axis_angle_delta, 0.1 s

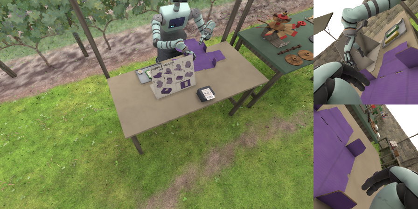R 690 -53 905, 28 4 -96, 33 93 14, 47, tips 12 10 105, 18 69 105, 3 69 105. L 495 153 908, 21 -27 -94, -59 73 -34, 54, tips 14 -2 105, 18 -69 105, 3 -69 105. Base. Camera 1732 -687 1964, -51 13 -85, 29 96 -3

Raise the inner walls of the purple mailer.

right position: -1.8 -2.0 0.0; rotation: 0.77 0.21 -0.61 12.0; gripper: 4.7; thumb: 0.0 0.0 0.0; index: 0.0 0.0 0.0; middle: 0.0 0.0 0.0
left position: 3.6 4.8 0.5; rotation: -0.79 -0.43 -0.44 1.1; gripper: 4.7; thumb: -0.2 -0.7 0.0; index: 0.0 0.0 0.0; middle: 0.0 0.0 0.0
base: 0.0 0.0 0.0
